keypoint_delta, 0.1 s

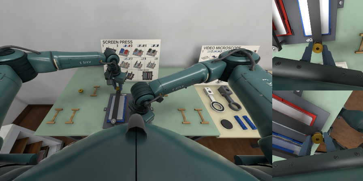R 18 433 174, 0 100 0, 63 0 -78, 34. L -114 432 382, 0 100 0, -95 0 32, 27. Base. Head 0 50. Camera 521, 0 77 64, 100 0 0

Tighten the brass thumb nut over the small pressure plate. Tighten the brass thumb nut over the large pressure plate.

R500500500496500509503500490 L500500499500500529500500471 B500500500 E499500
